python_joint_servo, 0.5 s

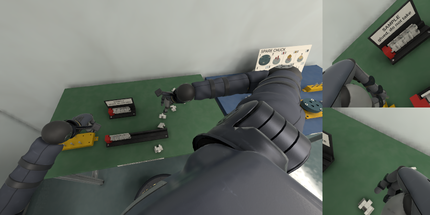R joints 12 81 -40 135 31 -62 99, 402 -300 119, 4 30 -95, 87 -47 -11, 29, tips 15 16 125, 15 77 126, 6 44 74, -10 40 66, -21 39 59. L joints 42 28 -56 109 29 -76 31, 521 49 116, 4 5 -100, -87 50 -2, 0, tips 16 -38 124, 24 -46 124, 7 -53 126, -10 -41 59, -21 -41 53. Torso joints 768. Base. Head -39 54. Camera 107 -47 650, 46 -37 -81, -63 -78 0
right.servo_j([0.206, 1.409, -0.695, 2.363, 0.542, -1.078, 1.726])
right.gripper.move(0.029)
right.move_thumb(0.015, 0.016, 0.125)
right.move_index(0.015, 0.077, 0.126)
right.move_middle(0.006, 0.044, 0.074)
right.move_ring(-0.010, 0.040, 0.066)
right.move_little(-0.021, 0.039, 0.059)
left.servo_j([0.726, 0.486, -0.982, 1.907, 0.499, -1.330, 0.540])
left.gripper.move(0.000)
left.move_thumb(0.016, -0.038, 0.124)
left.move_index(0.024, -0.046, 0.124)
left.move_middle(0.007, -0.053, 0.126)
left.move_ring(-0.010, -0.041, 0.059)
left.move_little(-0.021, -0.041, 0.053)
torso.move(0.768)
base.move(0.000, 0.000, 0.000)
head.move(-0.678, 0.936)

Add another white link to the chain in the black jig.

right.servo_j([-0.129, 1.372, -0.792, 2.289, -0.242, -1.008, 2.574])
right.move_thumb(0.015, 0.017, 0.125)
right.move_index(0.014, 0.076, 0.126)
left.servo_j([0.694, 0.267, -1.127, 1.997, 0.284, -1.561, 0.718])
left.move_thumb(0.015, -0.044, 0.123)
left.move_index(0.024, -0.048, 0.125)
left.move_middle(0.006, -0.047, 0.123)
left.move_ring(-0.010, -0.042, 0.059)
head.move(-0.675, 0.936)
